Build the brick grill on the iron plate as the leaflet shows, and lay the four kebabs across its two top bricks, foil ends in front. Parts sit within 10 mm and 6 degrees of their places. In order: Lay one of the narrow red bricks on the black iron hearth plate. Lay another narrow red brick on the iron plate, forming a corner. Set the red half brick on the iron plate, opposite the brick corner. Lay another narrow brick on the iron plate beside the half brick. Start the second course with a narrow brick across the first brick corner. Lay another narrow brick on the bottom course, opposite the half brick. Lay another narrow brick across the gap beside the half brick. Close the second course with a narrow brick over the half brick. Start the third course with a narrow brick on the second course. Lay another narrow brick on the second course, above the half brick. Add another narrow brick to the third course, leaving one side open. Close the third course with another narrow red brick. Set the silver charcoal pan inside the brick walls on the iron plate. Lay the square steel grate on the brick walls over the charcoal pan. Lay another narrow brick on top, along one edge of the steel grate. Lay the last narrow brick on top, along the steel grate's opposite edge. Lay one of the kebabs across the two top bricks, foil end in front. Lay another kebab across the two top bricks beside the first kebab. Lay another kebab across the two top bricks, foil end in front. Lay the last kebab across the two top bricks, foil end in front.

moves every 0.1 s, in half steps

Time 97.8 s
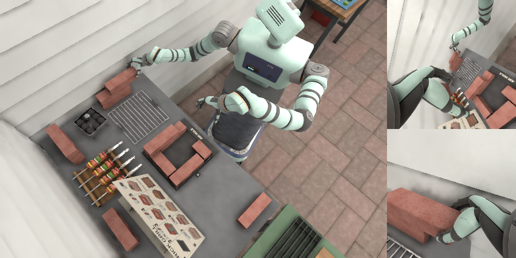C565 R435791468459583461431500573058t513503605i520575606m505574605e521793506 L530715364481596479571498429072t513503605i520419605m506418605e618707354

R469500469t500492500i500508500m500508500
R458502458t499496500i500503500m500504500
R455502455t500501500
R461500459t500502500e463482476
R471498470e471484486
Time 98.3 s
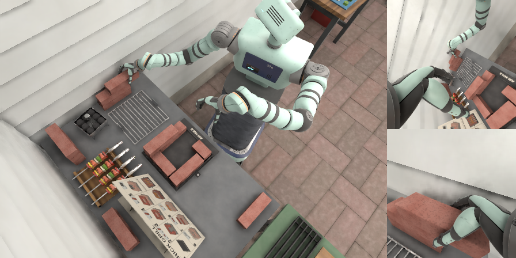C565 R424792458460583462431500573072t513497605i520581606m505582606e512790498 L530716364481596479571498429072t513503605i520419605m506418605e618707354

R487496484
R498496494
hold
hold
R503498501t500502500i500499500m500498500
R503498503t500504500i500497500m500496500
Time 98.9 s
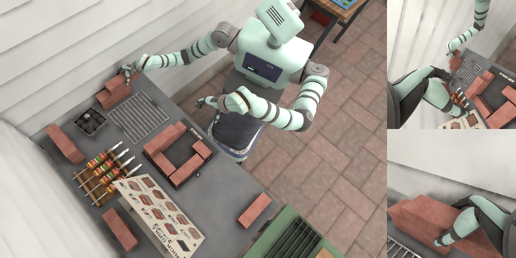C565 R422792456460583461431500573071t513497605i520581606m505582606e510789496 L530716364481596479571498429072t513503605i520419605m506418605e618707354

Rm500496500
Rt500504500i500497500m500495500
Rt500504500i500497500m500495500
Rt499504500m500495500
Rt500504500i500497500m500495500
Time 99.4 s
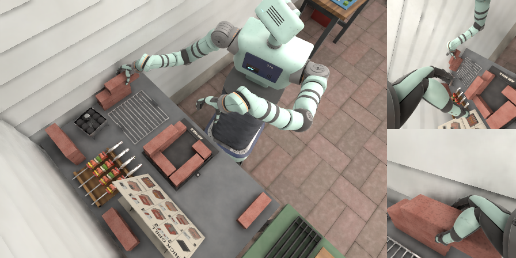C565 R423792456459583461431500573059t513503605i520576606m505575605e511789497 L530716364481596479571498429072t513503605i520419605m506418605e618707354

Rt500504500m500495500
Rt500501500i500497500m500495500
Rt500498500m500500499
Ri500497500
Rt500499500m500501500
Ri500497500
hold
Ri500497500
Rt500513500i499496500m500493499
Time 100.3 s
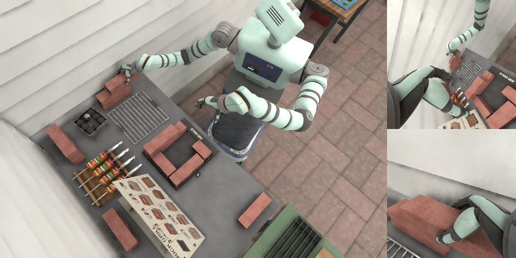C565 R423792457459583461431500573056t513503605i520571606m505573605e511789497 L530716364481596479571498429072t513503605i520419605m506418605e618707354

Rt501528497i499489499m500486497
Rt503539491i498483497m500481495
Ri499482497
Rt503538490i499480496m499480495
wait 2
R505470496
R509446490501498502500
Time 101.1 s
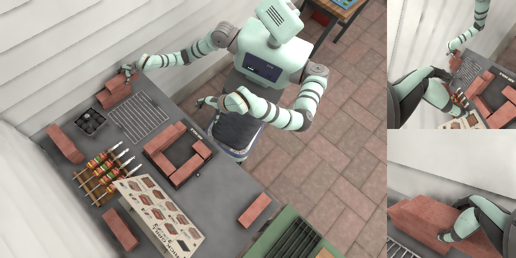C565 R423791456460583461431501573050t511507605i520570605m505570605e510789496 L530716364481596479571498429072t513503605i520419605m506418605e618707354

R521444466501486502500
R538452442500476500500e493496488
R550470423500470500500e498500490
R555486410501464502500t507538490e502504489
R556494406498462501500e503504486
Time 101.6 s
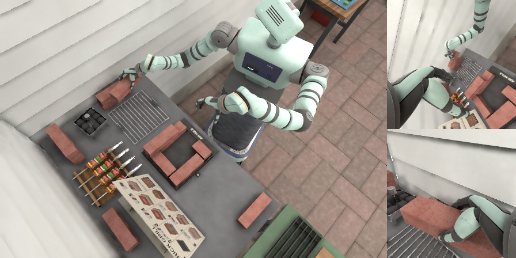C565 R432783439469583454417499555050t510507605i520570605m505570605e509789491 L530716364481596479571498429072t513503605i520419605m506418605e618707354

R554494406497464499500e500502483
R555494404500464500500e497500480
R556494406500462500500e494498479
R556492406498462501500e492496475
R556492406498462501500e491494471
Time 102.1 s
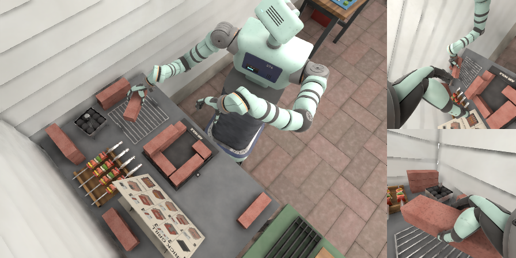C565 R447784413486583446403499523050t512507605i520570605m505570605e509790484 L530716364481596479571498429072t513503605i520419605m506418605e618707354

R555492404499462498500e490492468
R555492404499462498500e488490464
R553494404498464501500e488490464
R553494404498464501500e489488459
R556492406500462500500e489484455
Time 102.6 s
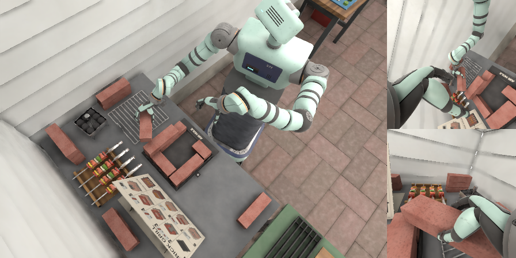C565 R462785386506583445401500489050t512507605i520570605m505570605e506787472 L530716364481596479571498429072t513503605i520419605m506418605e618707354

R556492406499462498500e490482452
R555492404497464499500e492480447
R555492404498464501500
R555492404498462501500
R553492404497462499500
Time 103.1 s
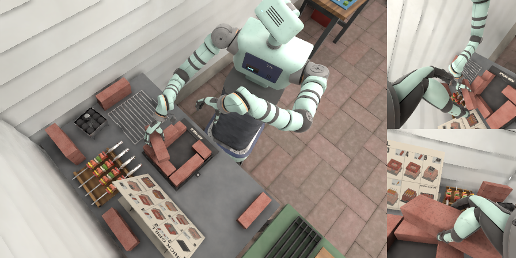C565 R477786359525584451411500455050t512507605i520570605m505570605e505781456 L530716364481596479571498429072t513503605i520419605m506418605e618707354

R553490404497464499500
R552490407498466501500
R542490426498472501500
R532490449497480499500
R517490476
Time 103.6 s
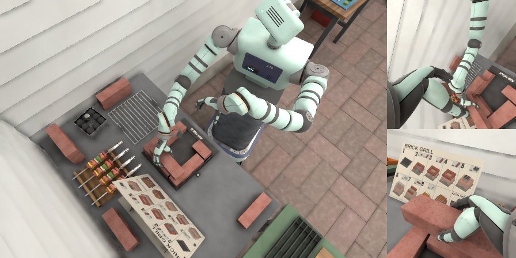C565 R489786337538583460427500432050t512507605i520570605m505570605e507773439 L530716363481596479571498429072t513503605i520419605m506418605e618707354

R507488495
hold
hold
Rt507538490i498480497
hold
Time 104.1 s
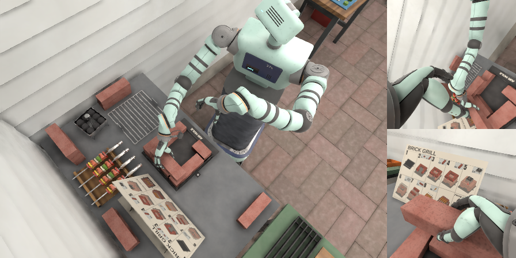C565 R490786336538583460428500431050t512507605i520570605m505570605e508772439 L530716364481596479571498429072t513503605i520419605m506418605e618707354

hold
R503490503
hold
Rt503538490
hold
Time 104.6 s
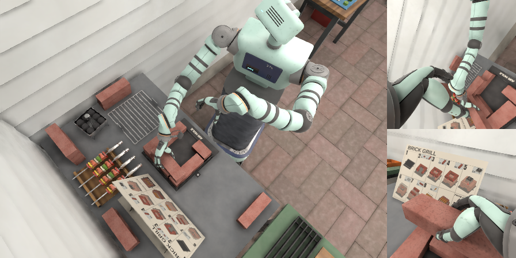C565 R490786336538583459427500431050t515507605i519570605m505570605e508773439 L530716364481596479571498429072t513503605i520419605m506418605e618707354

hold
R501498504499492503500
R499510503500488504500
R499532503500492504500
R501548502
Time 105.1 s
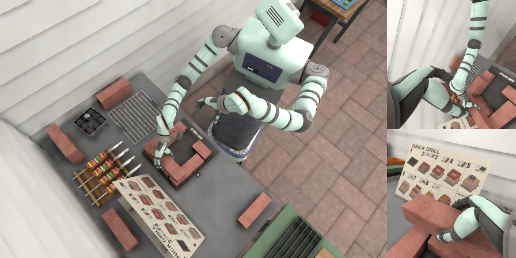C565 R489791336539584461432498427050t514507605i519570605m505570605e508773440 L530716364481596479571498429072t513503605i520419605m506418605e618707354

R501548504t503538490
R501536504
R501522504
R500514504
hold
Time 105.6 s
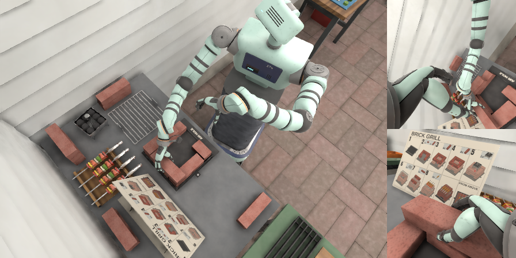C565 R489802337539584461432498427050t513507605i519570605m505570605e510776441 L530716364481596479571498429072t513503605i520419605m506418605e618707354

hold
hold
R503498501t502529494i500484498m500485496
Rt500510500i500495500m500495500
R503494501t500499500i500501500m500501500
R504492500i500501500m500501500
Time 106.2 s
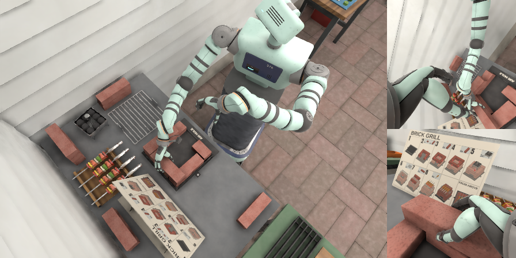C565 R489802337539584462432498427053t513505605i519571606m505571606e510776441 L530716364481596479571498429072t513503605i520419605m506418605e618707354

R504490500t500499500i500502500m500502500
R503486501t500499500i500502500m500502500
R503468501t500494500i500506500m500505500
R501448504t500490499i500511500m500510500
R494438513502504499500t500492500m501509500
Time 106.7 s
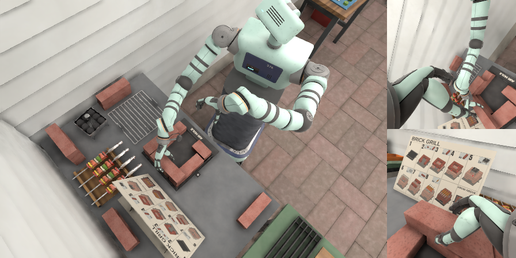C565 R489795337539584461432498427065t513499605i519578606m505577606e508775440 L530716364481596479571498429072t513503605i520419605m506418605e618707354

R484440525502510499500t500497500i501504500m501505500
R467460549504520500500m501501499
R452484570506530500500
R447498580506536500500t500501500
R444502584506536500500
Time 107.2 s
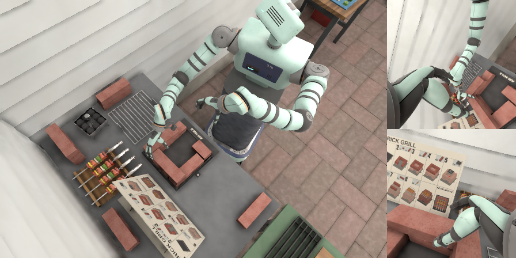C565 R478787352530585457417501444072t513497605i520582606m506581605e504777450 L530716364481596479571498429072t513503605i520419605m506418605e618707354

R443502584508536499500
R444502584508536499500
R444502584507536502500
R444502582507536502500
R442502583508538499500
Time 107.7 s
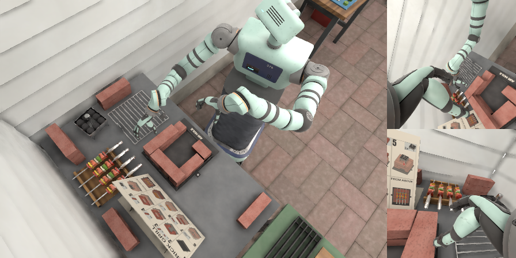C565 R461788374515588454403503475072t513497605i520582606m506581605e502781463 L530716364481596479571498429072t513503605i520419605m506418605e618707354

R443504584508538499500
R443504584508536499500
R442502583509536501500e490498536
R444502582509538501500e491496531
R444502582508538499500e493496526
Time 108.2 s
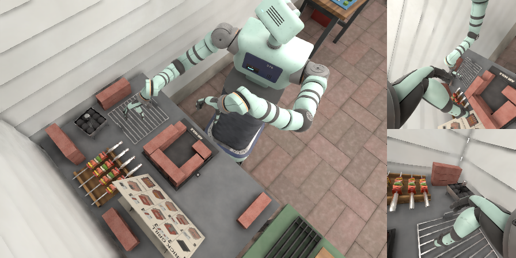C565 R444790397500591458401505510072t513497605i520582606m506581605e500781472 L530716364481596479571498429072t513503605i520419605m506418605e618707354

R444502582508536499500
R444502582509536501500
R444502582507536502500
R442502583506538500500
R442504583508538499500e484484515
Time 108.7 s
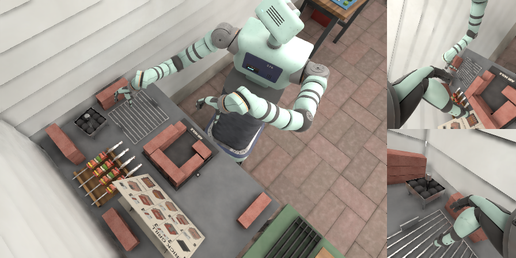C565 R427791420487593465410504544072t513497605i520582606m506581605e498780477 L530716364481596479571498429072t513503605i520419605m506418605e618707354

R443502580509536501500e482478514
R443502580509536501500e483478511
R448502576506534500500e481476507
R459500561506528500500
R473498541504518500500
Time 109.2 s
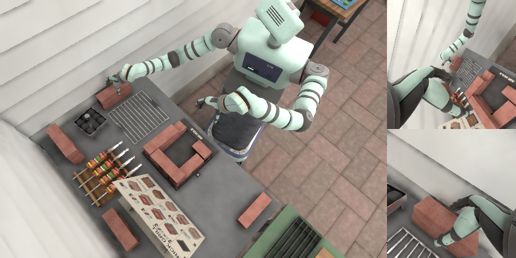C565 R412792441479595477428501570072t513497605i520582606m506581605e494774479 L530716364481596479571498429072t513503605i520419605m506418605e618707354

R488498520503510501500
hold
hold
hold
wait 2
R502498499
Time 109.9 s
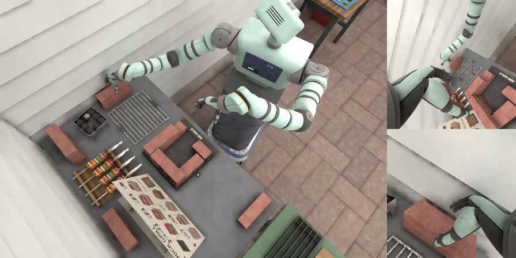C565 R410792443478595479432500573072t513497605i520582606m506581605e493773479 L530716364481596479571498429072t513503605i520419605m506418605e618707354

hold
hold
R503518503
R504540505t500502500i500499500m500497501
R503550503t500508500i500493500m500491501
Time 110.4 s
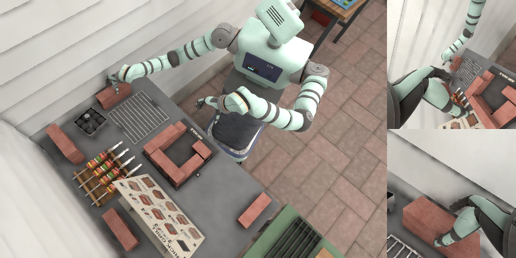C565 R410797444478595479432500573071t513497605i520582606m506581605e494775480 L530716364481596479571498429072t513503605i520419605m506418605e618707354

R503548501t500512500i500490500m500488500
R503528501t500511500i500490500m500488500
Rt500511500i500490500m500499500
R504498499t500504500i499500500m500497500
Rt501520498i499494500m499490498
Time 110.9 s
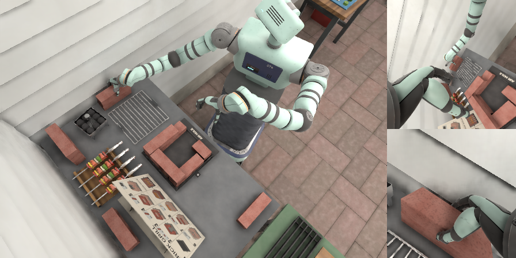C565 R410804444478595479432500573054t513506605i520572606m506573606e495776481 L530716364481596479571498429072t513503605i520419605m506418605e618707354

Rt502533493i499486499m499482496
Rt503537490i499482498m499480495
Rt503538489i499481497m500479494
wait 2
Rm499479495
R504492499
R506470498
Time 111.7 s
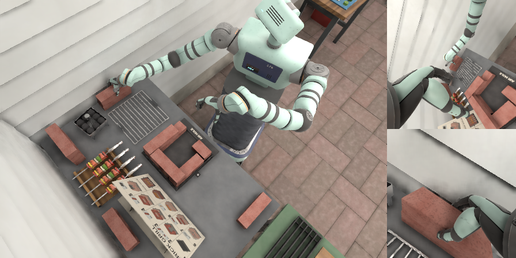C565 R410804444478595479432500573050t513509605i520572605m506572605e495776481 L530716364481596479571498429072t513503605i520419605m506418605e618707354

R512446493498498501500e493492503
R535438480499486503500e502502510
R563440469501474502500e517518515
R582452457501466502500e524526517
R590468450500462500500e527530515
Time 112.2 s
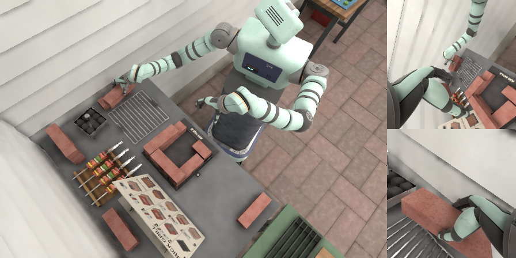C565 R424792436482595475418499557050t512509605i520572605m505572605e498780483 L530716364481596479571498429072t513503605i520419605m506418605e618707354

R593476447500460500500e528528513
R592478445500460500500e525524510
R594480444499460498500e524520506
R595480446499458498500e522520500
R594478444500458500500e518516497
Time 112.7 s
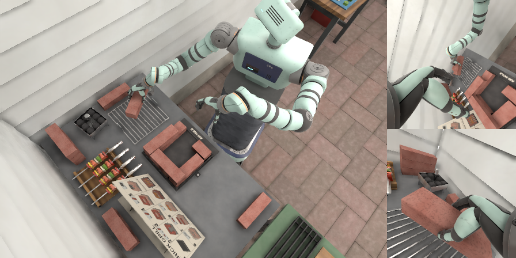C565 R449789421493595470402499522050t512509605i520572605m505572605e506787484 L530716364482596479571498429072t513503605i520419605m506418605e618707354

R594478444500460500500e514514492
R596478444500460500500e513510489
R596480444499458498500e511510485
R594480444499458498500e509508484
R594482442500460500500e507506480
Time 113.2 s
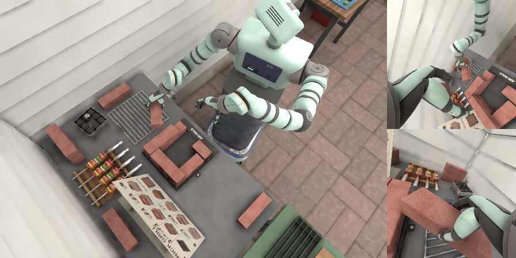C565 R475786405504595469401499484050t512509605i520572605m505572605e510790480 L530716364481596479571498429072t513503605i520419605m506418605e618707354

R595486442500460500500e507504478
R595488442499458498500e508504476
R595490442499458498500e506504472
R594490444499460498500
R594492444499460498500
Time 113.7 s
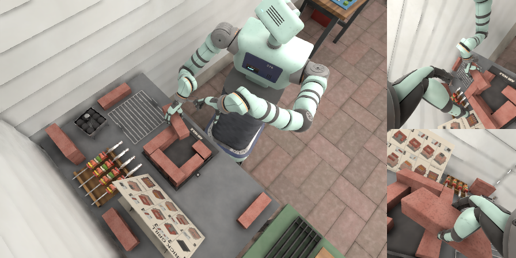C565 R501785390516595474414500448050t512509605i520572605m505572605e512791471 L530716364481596479571498429072t513503605i520419605m506418605e618707354

R591490446500460500500
R573490457500468500500t505538489i498481498m499478494
R550492470497478499500
R528492485497488499500
hold
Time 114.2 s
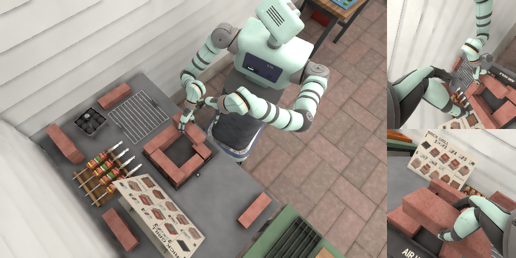C565 R515785381521595477427499431050t513509605i519572605m505572605e514791464 L530716364481596479571498429072t513503605i520419605m506418605e618707354

hold
hold
R503520503502498499500
R504550505503496501500
R501558504
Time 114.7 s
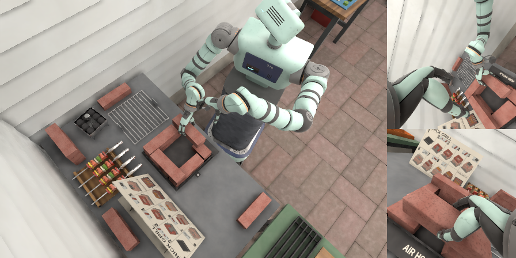C565 R515793382521595479429500430050t513509605i519572605m505572605e515793467 L530716364481596479571498429072t513503605i520419605m506418605e618707354

R503552501
R503538501500500500500
R501522502
R500504500
hold
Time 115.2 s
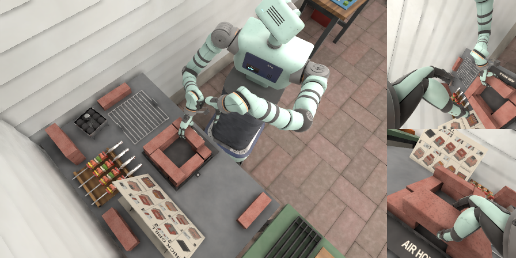C565 R515802382521595479429500430050t513509605i519572605m505572605e517794473 L530716364481596479571498429072t513503605i520419605m506418605e618707354

hold
hold
R503500501t501520497i500490499m500489498
R503498501t499500500i500500501m500499500
R502496499t500499500i500501500m500501500
R502494499t500499500i500501500m500501500 L504500499501498502500
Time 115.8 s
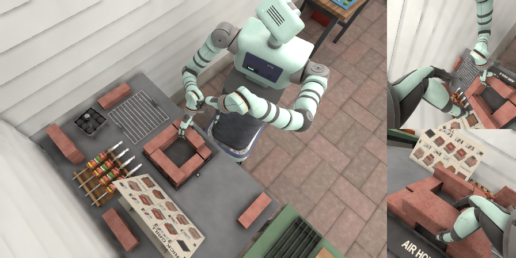C565 R515802382521595479429500430055t513506605i519574606m505573605e517794473 L530716364481596479571498429072t513503605i520419605m506418605e618707354

R502492499t500499500i500502500m500502500 L512506491500488504500
R502486499t500498500i500503500m500503500 L523514482499476509500
R504468499t500490499i500508500m500508500 L535526474499464515500
R504448499501498502500t500488499i500509500m500511500 L543532468499454520500
R500428494500492504500t500492500i501508500m501507500 L546534465497450520500
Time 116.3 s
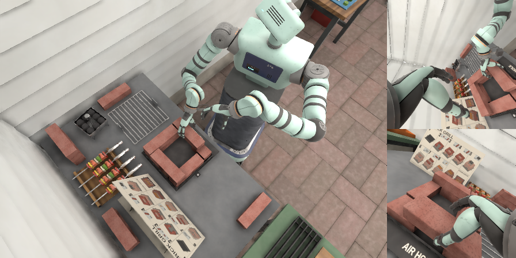C565 R515793381521596479430500429073t513496604i519583606m505582606e516793469 L538722357477593471589508455072t513503605i520418605m506418605e631712347

R495418487499486509500t500498500i501502500m501502500 L544536464497450520500
R489424478500472517500i500498500m501498500 L542536464497450520500
R487434471500460523500 L542536464499450520500
R485440467500456528500i500498499 L540536465498450518500
R485440467498454529500 L539534468498452518500
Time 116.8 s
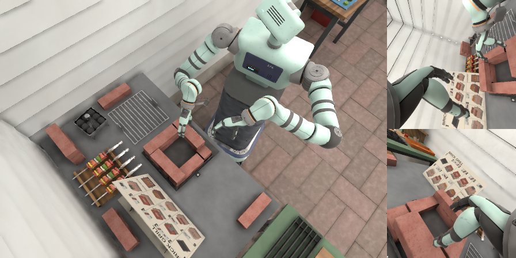C565 R511774375507598483458488410072t513496604i520581606m506582606e505783458 L549732348477588457597526500072t513503605i520418605m506418605e649718343

R485440467498454529500 L531524475498464516500
R485442467497456527500 L519514484497476510500
R485442467499456526500 L510506492500488504500
R486442469500456528500
R486442469498456529500
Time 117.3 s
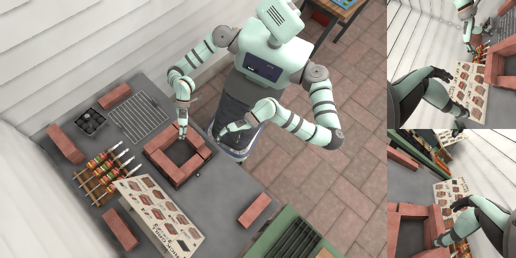C565 R505759366489598482504482402072t513497604i520581605m506582606e497769450 L553735344478586453594532515072t513503605i520418605m506418605e653720342

R488446470497458525500e490464469 L504498499
R491458478499468520500e495474476
R494472485499478513500
R497484493
hold
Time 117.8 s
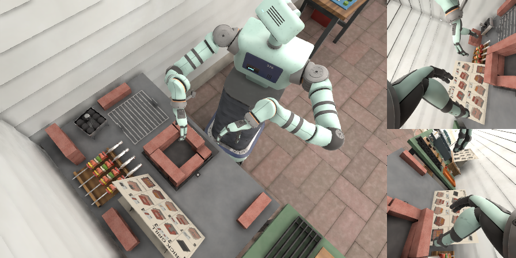C565 R503751361481595477527483405072t513497604i520581605m506582606e496762444 L553735344478586453594532515072t513503605i520418605m506418605e653720342

R503498501501500502500
hold
R502498499500500500500
hold
L502498499
L499500498
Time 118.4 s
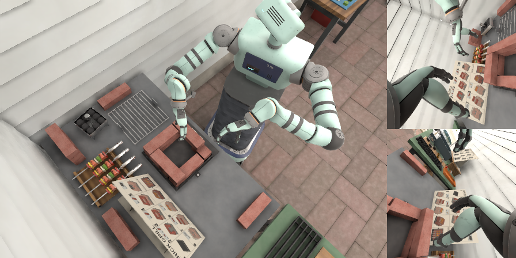C565 R503751361480595477528483405072t513497604i520581605m506582606e496762444 L553735344478586453594532515072t513503605i520418605m506418605e653720342

hold
hold
hold
Re488490513
Re467466530
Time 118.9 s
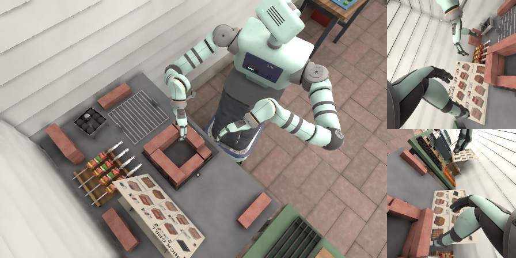C565 R503751361480595477527483405072t513497604i520581605m506582606e495761445 L552736344478586453594532515072t513503605i520418605m506418605e653721342

Re456448541
R503498501e458440540
Re461436539
Re472446532
hold
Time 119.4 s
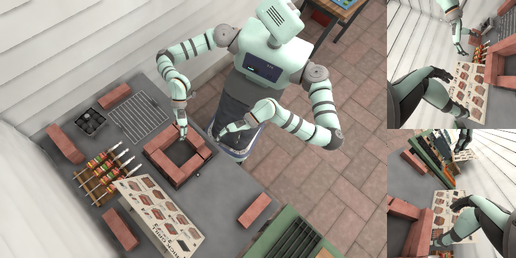C565 R503751361480595477527483405072t513497604i520581605m506582606e485745454 L552736344478586453594532515072t513503605i520418605m506418605e653721342

hold
hold
hold
B500498503
B501493512
B502487523
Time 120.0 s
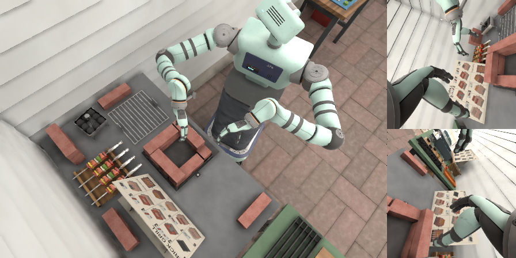C565 R504751360481595477529483406072t513497604i520581605m506582606e483744453 L554736344479586453593532516072t513503605i520418605m506418605e653721343

B502480534
B503474544
B505468553
B506464561
B507460568
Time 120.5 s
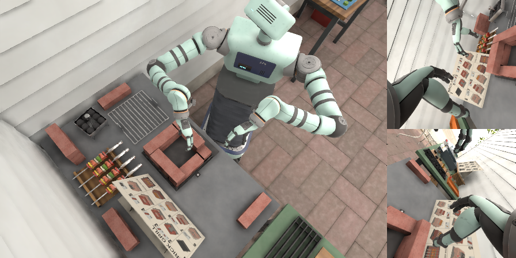C565 R510751347485595474545483413072t513497604i520581605m506582606e473744435 L561735340488585450589532533072t513503605i520418605m506418605e660721358

B508458572
B508456574
B508455576
B508456576
B507457573
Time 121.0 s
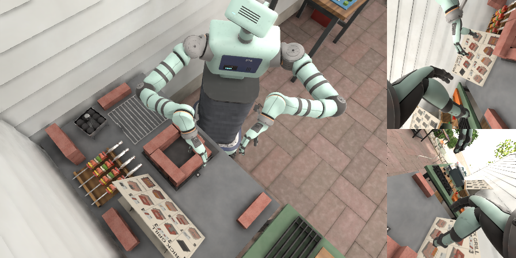C565 R524751329493595471568483429072t513497604i520581605m506582606e464744402 L575735337502586448576532557072t513503605i520418605m506418605e665721382

B507459569
B507463564
B505467557
B503472548
B503478538
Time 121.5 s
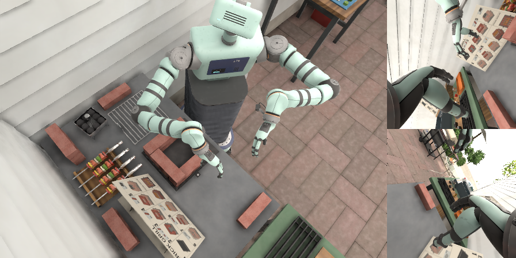C565 R538751317500595470583483447072t513497604i520581605m506582606e464744375 L586736337514586450561532573072t513503605i520418605m506418605e664721402

B502485528
B501492517
hold
hold
hold
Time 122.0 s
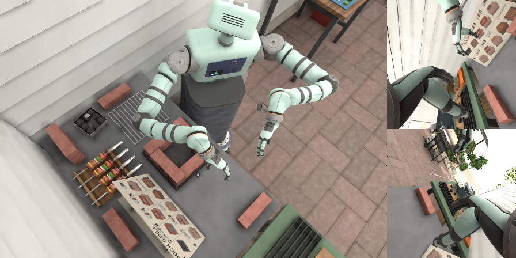C565 R543751315502595470586483452072t513497604i520581605m506582606e465744369 L590736338517586451557532576072t513503605i520418605m506418605e663720407

hold
hold
R501496502 L501496502
hold
Re498506494 Le497504493
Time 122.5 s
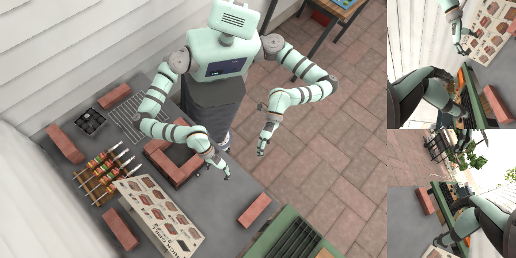C565 R543751315502595470586483452072t513497604i520581605m506582606e464744369 L590736338517586451557532576072t513503605i520418605m506418605e663720407

R501494504e498510490 L501496504e498510488
Re497512486 Le497512486
Re499512485 L501492502e497510486
Re500516483 Le499514485
Re499514481 Le498516484
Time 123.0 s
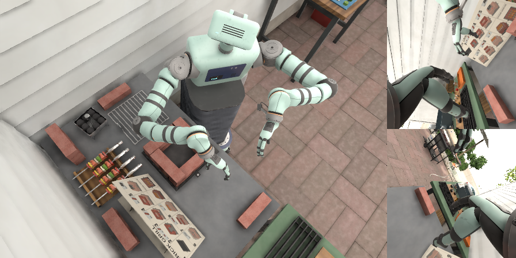C565 R543751315502595470586483451072t513497604i520581605m506582606e465748365 L590736338517586451557532576072t513503605i520418605m506418605e663724404

Re499516481 Le497518482
Re501516480 Le495516482
Re502516482 Le495516482
Re501516485 Le496516484
R503496503e501514487 L501496504e494514485
